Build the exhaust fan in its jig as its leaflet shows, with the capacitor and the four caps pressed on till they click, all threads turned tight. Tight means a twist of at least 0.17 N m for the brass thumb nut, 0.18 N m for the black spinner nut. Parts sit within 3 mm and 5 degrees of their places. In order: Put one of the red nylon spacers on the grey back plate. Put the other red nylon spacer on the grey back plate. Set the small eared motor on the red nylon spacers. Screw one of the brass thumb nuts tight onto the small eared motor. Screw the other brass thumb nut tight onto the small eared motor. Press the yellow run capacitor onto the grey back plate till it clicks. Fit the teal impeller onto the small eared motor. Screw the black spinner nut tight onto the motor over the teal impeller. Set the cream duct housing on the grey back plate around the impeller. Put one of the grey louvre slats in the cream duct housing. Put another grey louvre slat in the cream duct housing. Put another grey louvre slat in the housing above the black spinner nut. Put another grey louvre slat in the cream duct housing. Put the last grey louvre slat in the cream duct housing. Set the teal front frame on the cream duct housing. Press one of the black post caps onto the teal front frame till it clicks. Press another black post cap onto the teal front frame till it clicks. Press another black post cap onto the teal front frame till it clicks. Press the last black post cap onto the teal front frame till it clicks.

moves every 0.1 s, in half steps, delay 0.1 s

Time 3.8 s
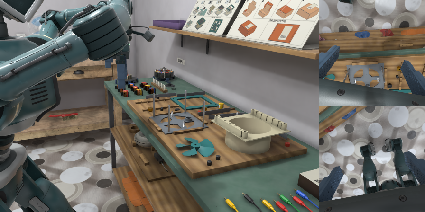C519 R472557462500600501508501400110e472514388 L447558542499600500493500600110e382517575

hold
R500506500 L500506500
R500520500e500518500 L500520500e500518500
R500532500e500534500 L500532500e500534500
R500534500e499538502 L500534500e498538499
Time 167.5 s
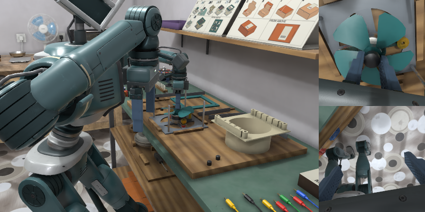C519 R492563401500600500482500402110e449539348 L521609557499600500518501598027e469554611

L502502501498574499500
L502502501498538499500
hold
hold
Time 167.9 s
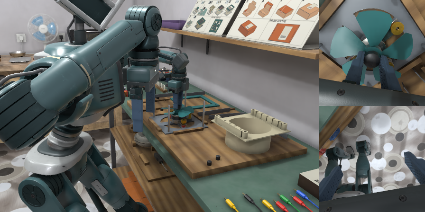C519 R492563401500600500482500402110e449539348 L521609557499600500557501582027e469553611

L500502503498454499510
L500502503498408499509
L500502500499386502500
L498500499499386502500
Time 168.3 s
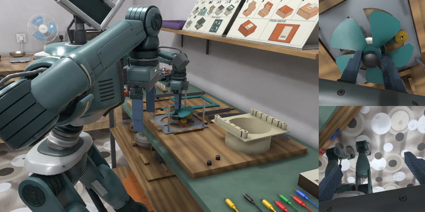C519 R492563401500600500482500402110e449539348 L521610558500600499519501598036e468553611

L501500498500386500500
L500500500500386500500
L500500500500388500500
L500500500500386500500
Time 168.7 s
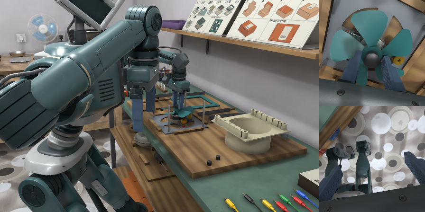C519 R492563401500600500482500402110e449539348 L521610558500600499440501580036e468553611

L500500500499386502500
L500500500499386502500
L500500500500386500500
L500500500502386501500
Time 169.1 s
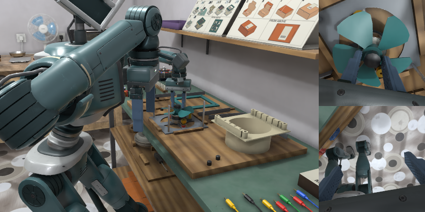C519 R492563401500600500482500402110e449539348 L521610558499600499401500511036e468553611

L500500500502386501500
L500500500500386500500
L500500500500388500500
L500500500499386502500
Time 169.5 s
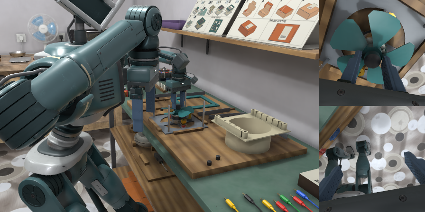C519 R492563401500600500482500402110e449539348 L521610558500600499425499434036e468553611

L500500500499386502500
L500500500500386500500
L500500500500386500500
L500500500500386500500
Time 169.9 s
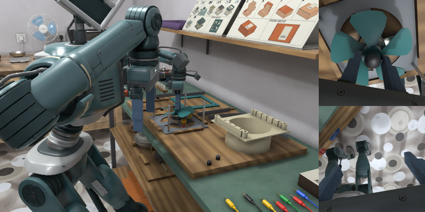C519 R492563401500600500482500402110e449539348 L521610558500600499497499400036e468553611

L500500500502386501500
L500500500500388503500
L500500500499388502500e503504500
L500500500500386500500
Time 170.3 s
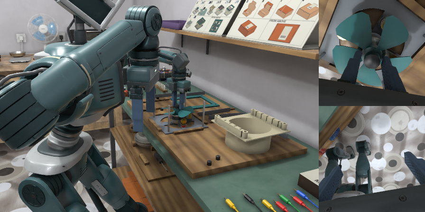C519 R492563401500600500482500402110e449539348 L521610558499600499571500430036e468553611

L500500500502386501500
L500500500502386501500
L500502500500386500500
L500500500500394500500
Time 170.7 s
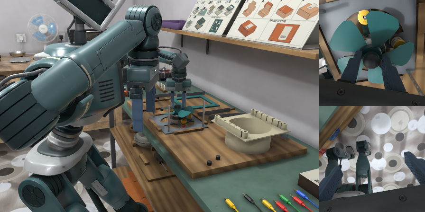C519 R492563401500600500482500402110e449540348 L521610558499600499600501505036e468553611

L500500500500432500500
L500500500499474502500
hold
L500500500500500500500
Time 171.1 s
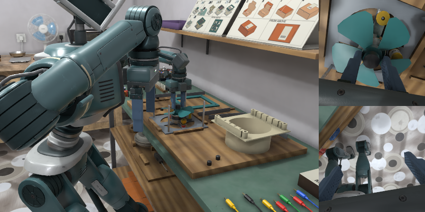C519 R492563401500600500482500402110e449540348 L521610558499600499590501544036e468553611

hold
hold
L500500500500514500464
L500500500500532500500
